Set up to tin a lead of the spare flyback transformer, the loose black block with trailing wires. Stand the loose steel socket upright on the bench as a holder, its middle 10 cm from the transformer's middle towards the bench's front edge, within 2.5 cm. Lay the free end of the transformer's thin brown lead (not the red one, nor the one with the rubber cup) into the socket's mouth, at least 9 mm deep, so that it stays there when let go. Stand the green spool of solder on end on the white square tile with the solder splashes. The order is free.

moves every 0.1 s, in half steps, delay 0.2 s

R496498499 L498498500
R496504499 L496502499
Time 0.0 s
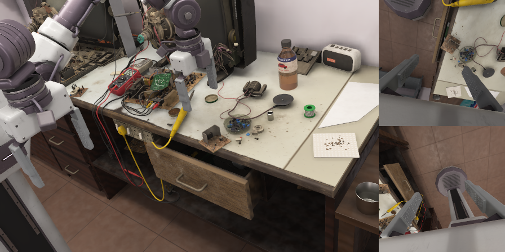C534 R420600380500600500436500423104e359507357 L482624459500600500564500577104e442536501

R498516500e504518503 L496514499e502518498
R498532500e504536503 L496532499e502534498
R498548500e506550501 L498548500e502548498
R498554502e508552499 L498554500e504552499
R496554501e508552499 L498552500e504552499
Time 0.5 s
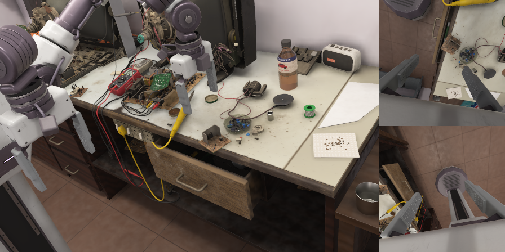C534 R420603380500600500436500423104e359510357 L482628459500600500564500577104e442539501

R496548499e504548501 L498548500e504550499
R496542499e502546500 L498542500e502546498
R496544499e504546501 L496542501e502546498
R496542499e504546503 L496538499e500544498
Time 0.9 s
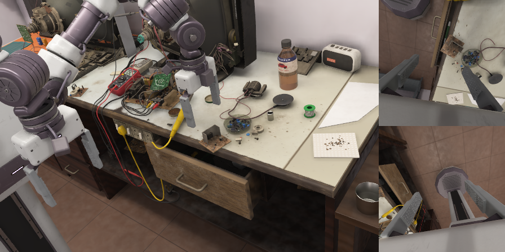C534 R420615380500600500436500423104e359522357 L483640459500600500564500577104e443552501

R496542499e502546502 L498540500e500544498
R498532500e497544506 L498532500e499540496
R498518502e499530506 L498518502e498526498
hold
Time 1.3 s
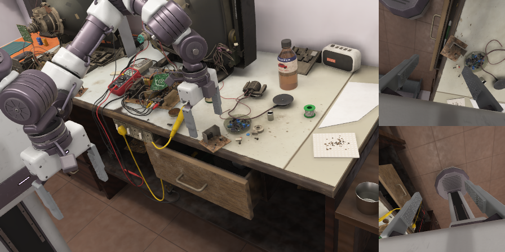C534 R420623380500600500436500423104e359531357 L482648459500600500564500577104e442560501

L496498499
L496500499
hold
hold
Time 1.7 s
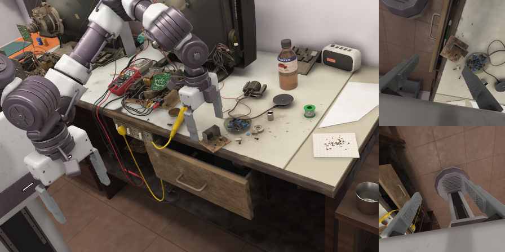C534 R420624381500600500436500423104e358532357 L482649459500600500564500577104e442561501

L521502508497496495460e497492493
L548504515496494491460e499496494
L577508524492490486460e506508499
L594510529491488482460
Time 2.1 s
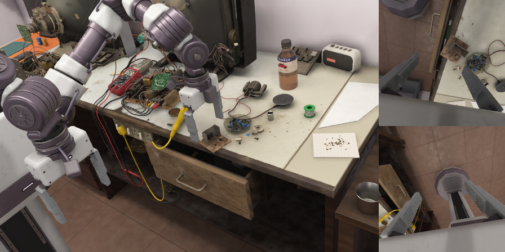C534 R420625380500600500436500423104e359532357 L484650459500600499563500578103e442561501

L603512535489486480460
L605512536489486480468
L606512534489486480500
L606510534489486480500
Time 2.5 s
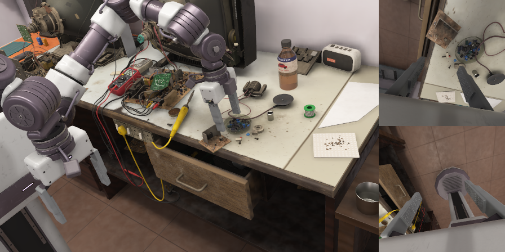C534 R420625381500600500436500423104e359532357 L504652465512599493556499583066e444565502

L606510534489486480500
L605512536489486480500
L605512536489486480500
L605512536490486478500
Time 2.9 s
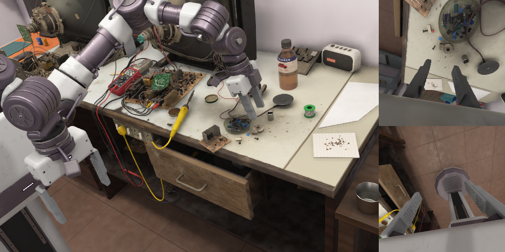C534 R420625380500600500436500423104e358532357 L525654472525596488548498588048e450572500

L606512534490486478500
L604512533489486480500
L592510531491486482500
L575506526493488484500
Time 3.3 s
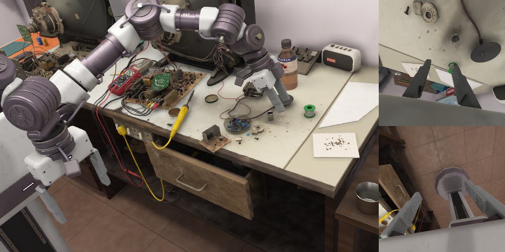C534 R420625380500600500436500423104e358532357 L543657479537592485541499591048e454577498

L542502514494494489500
L517498505
hold
hold
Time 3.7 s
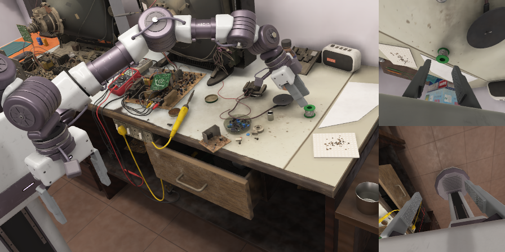C534 R420625380500600500436500423104e358532357 L558659484546587484534500594048e460585492

hold
L496498499
hold
L492496499
hold
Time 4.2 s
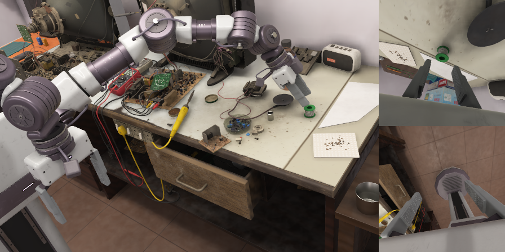C534 R420625380500600500436500423104e358532357 L559659484547587483534500594048e460585492

hold
hold
L501514496
L505530493
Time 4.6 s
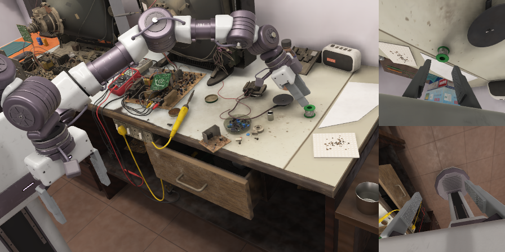C534 R420625380500600500436500423104e358532357 L558659484547586483534500594048e460585493

L509542494
L509538494
L505530495
L503518494
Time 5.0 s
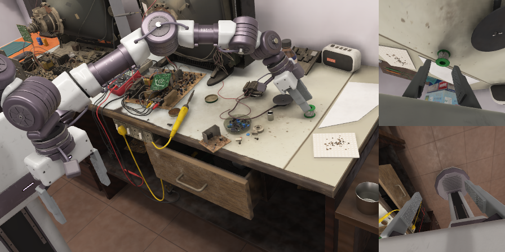C534 R420625380500600500436500423104e358532357 L560664483547587483534500594048e462588491

L498508498
hold
L496498499
hold
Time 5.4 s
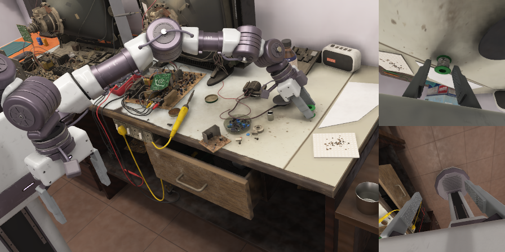C534 R420625380500600500436500423104e358532357 L561669482547587483534500594048e463591490

hold
L496496499500500500480
hold
hold
hold
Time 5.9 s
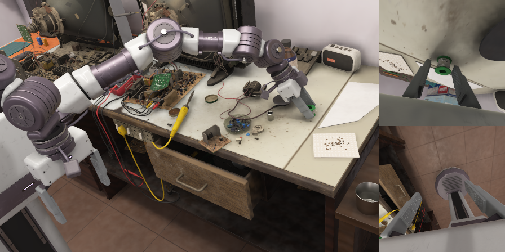C534 R420625380500600500436500423104e358532357 L561669482547587483534500594047e463592489

hold
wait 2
L496496501500500500494
hold
hold
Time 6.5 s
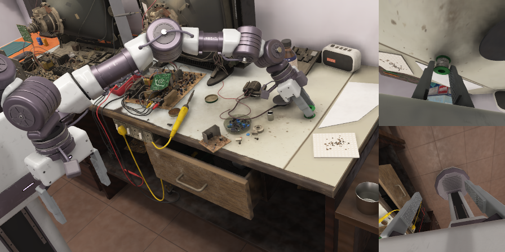C534 R420625380500600500436500423104e358532357 L561669482547587483534500594032e463592489

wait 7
L496472497
L495448493
L494434466
L493442440500504500500
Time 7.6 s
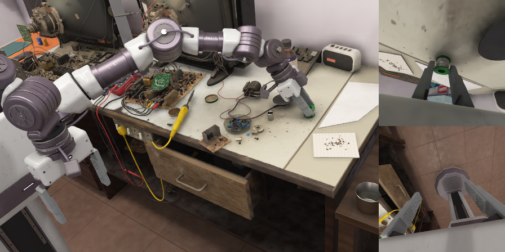C534 R420625380500600500436500423104e358532357 L561668482547587483534500594032e463591489

L494462411502506500500
L494482401502506500500
L491494393500506500500
L491498395498508500500
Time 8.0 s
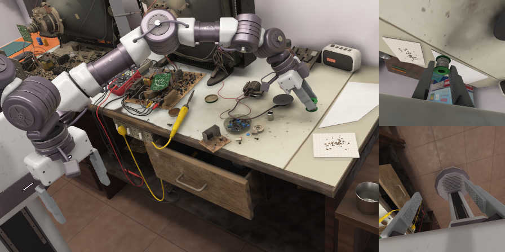C534 R420625380500600500436500423104e358532357 L561658469546587482536500593032e463583483

L491512403498508500500
L493526415500506500500
L494542446500504500500
L497544473
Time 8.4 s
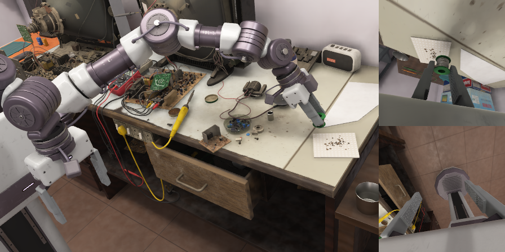C534 R420625380500600500436500423104e358532357 L560659450545587480540500592032e466582476

L497536495
L498522502
L496508501
hold
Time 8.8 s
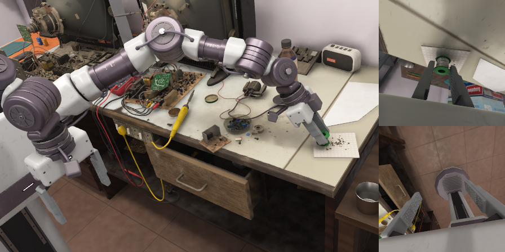C534 R420625381500600500436500423104e358532357 L560667444545587479541500591032e467586474

hold
hold
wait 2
L498496500500500500516
hold
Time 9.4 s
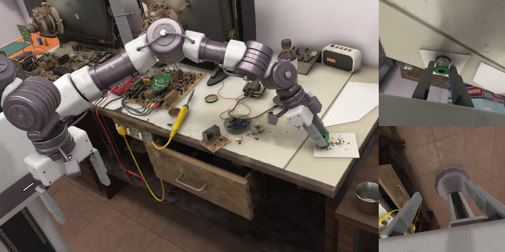C534 R420625380500600500436500423104e358532357 L560668445545587479541500591032e467587474

hold
hold
hold
hold
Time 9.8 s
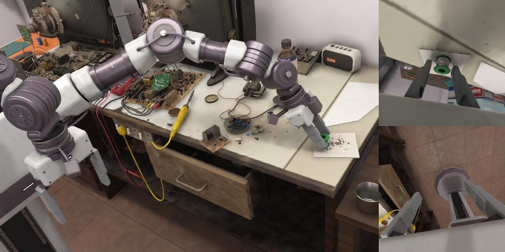C534 R420625380500600500436500423104e358532357 L560668444545587479541500591048e467587474

L493472503502502500500
L490448508502506500500
L480440521506516503500
L469454537511526506500
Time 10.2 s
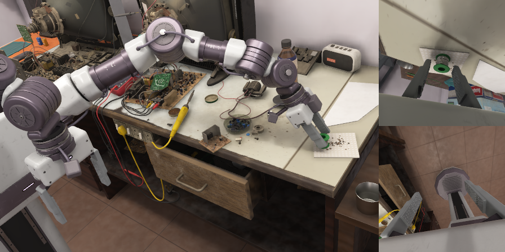C534 R420625380500600500436500423104e358532357 L560666445545587479542500591048e467586474

L463470544515532509500
L461480546516534511500
L461484546516536511500
L461486546516536511500
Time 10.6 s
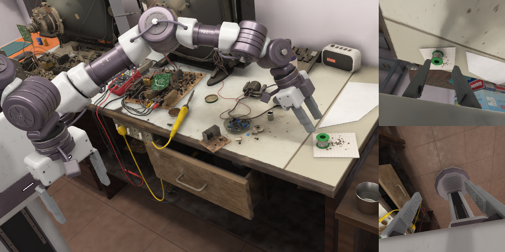C534 R420625381500600500436500423104e358532357 L554658452537590479557496582048e464580477

L461488548514534511500
L461492548514534511500
L461496548514534511500
L460500550517534509500
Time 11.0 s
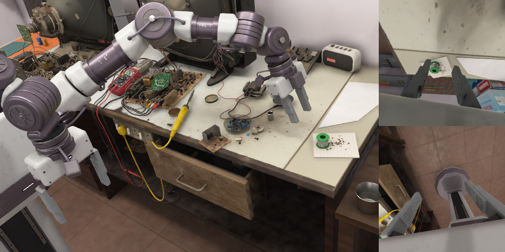C534 R420625380500600500436500423104e358532357 L547656461525595480576493565048e463576477

L460504550517534509500
L460508550516536511500
L462510550516534511500
L462512550516534511500
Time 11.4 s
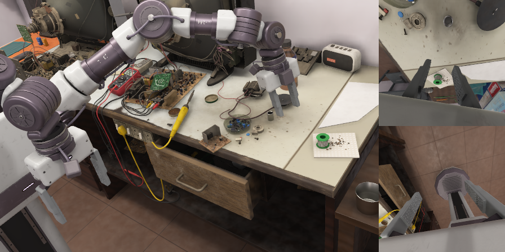C534 R420625380500600500436500423104e358532357 L540656470515598486589493545048e462573477

L462514550515534509500
L462514550514534511500
L465512546513530508500
L473508538513526508500
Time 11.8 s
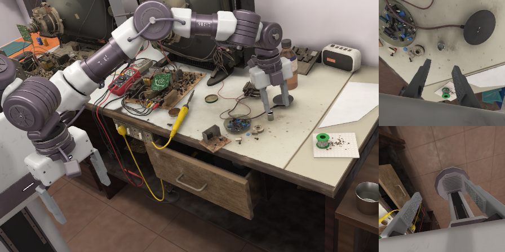C534 R420625380500600500436500423104e358532357 L533659482504600494598497519048e462573476

L482504523
hold
L496498501500500500500
hold
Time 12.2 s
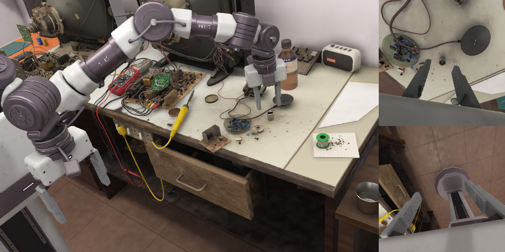C534 R420625380500600500436500423104e358532357 L529661487500600500600500508048e462572475

hold
L496516499500500500488
L496532499
L498542500
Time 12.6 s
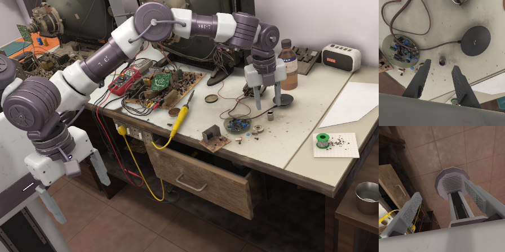C534 R420625380500600500436500423104e358532357 L529662487500600499600500508048e462573476

L500536500500500498500
L498530500
L496522499
hold
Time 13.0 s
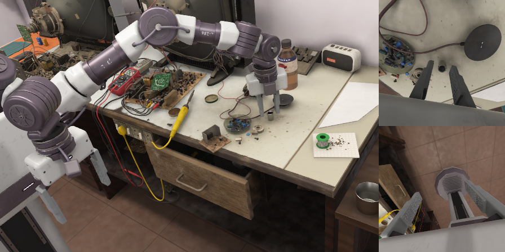C534 R420625380500600500436500423104e358532357 L529669487500600500600500507036e463576476

L498502500
hold
hold
hold
L496496499500500500475
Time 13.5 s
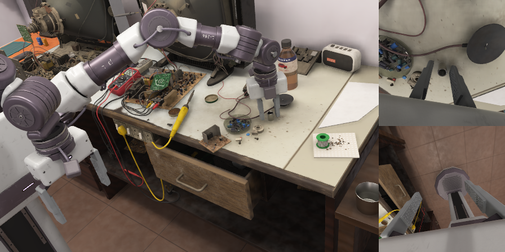C534 R420625380500600500436500423104e358532357 L529671487500600500600500507036e464578477

hold
hold
hold
hold
hold
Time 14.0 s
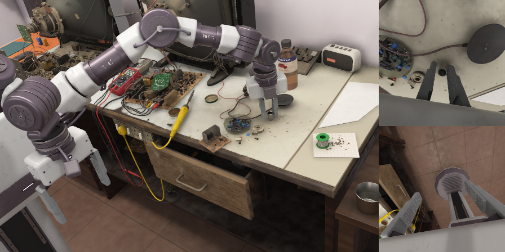C534 R420625380500600500436500423104e358532357 L529671487500600500600500508020e464578477

hold
hold
L498498500500500500490
hold
hold
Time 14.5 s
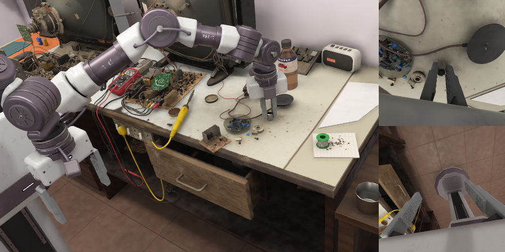C534 R420625380500600500436500423104e358532357 L529671487500600500600500508018e464578477

hold
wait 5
L496472501500502500500
L491448504500506500500
L481436517500516498500
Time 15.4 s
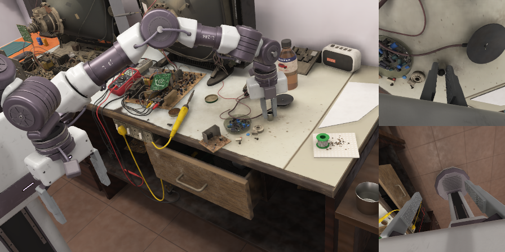C534 R420625380500600500436500423104e358532357 L529671487500600500600500507018e464577477

L464448530502528500500
R496498499 L456468539500538500500
L456486541500540500500e476466520
L456496543500540500500
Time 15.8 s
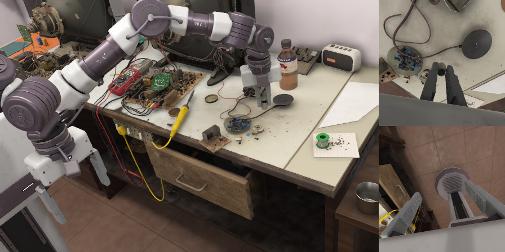C534 R420625380500600500436500423104e358532357 L525661491500600500600500494018e460570478

L456498541502540500500
L454498540500540500500
L456500541500540500500
L456508541500540500500
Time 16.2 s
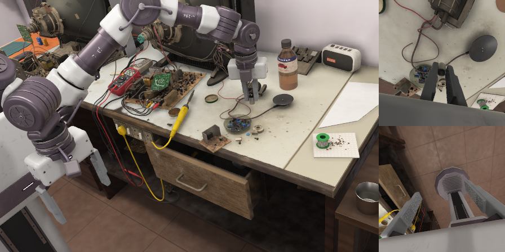C534 R420625380500600500436500423104e359532357 L517661499500600500594500467018e454563483

L461520538500536500500
L471538527500526500500
L481550517500516500500
L491544506
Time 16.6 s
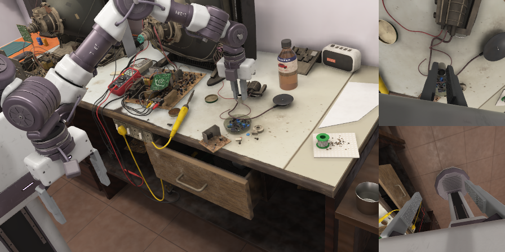C534 R420625380500600500436500423104e359532357 L509663506500600500583499444018e450560487

L494530501
L496512499
hold
hold
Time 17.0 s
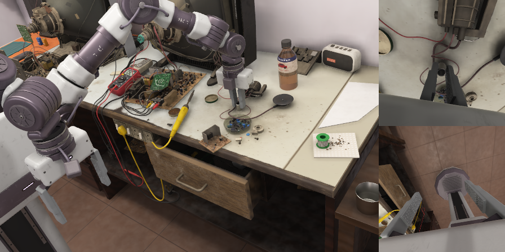C534 R420625380500600500436500423104e359532357 L508671508500600500580500440018e452564490

hold
L498500500500500500511
hold
hold
hold
